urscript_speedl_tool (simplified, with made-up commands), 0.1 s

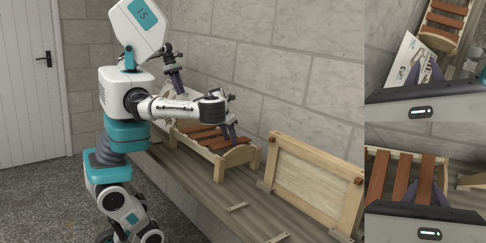R 254 584 1299, 37 90 24, 54 0 -84, 47. L 11 463 1682, 37 91 -20, -48 1 -87, 34. Base. Camera 731, 2 36 93, 100 -4 0

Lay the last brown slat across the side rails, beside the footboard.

right: speedl(in_tool([-0.019, 0.008, 0.028, 0.00, 0.00, 0.00]), a=5)
right: rq_move(181)
left: speedl(in_tool([0.000, 0.000, 0.000, 0.00, 0.00, 0.00]), a=5)
left: rq_move(188)
set_base([0.000, 0.000, 0.00])
